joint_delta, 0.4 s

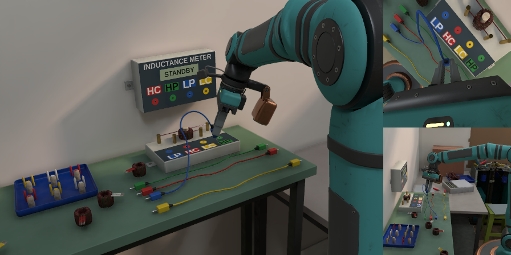R joints 31 1 103 22 72 93, 630 -254 107, 24 26 -94, 76 -65 1, 13. Camera -65 363 488, 74 -56 -37, -63 -78 -6

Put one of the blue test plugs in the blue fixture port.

R439489559662310650487
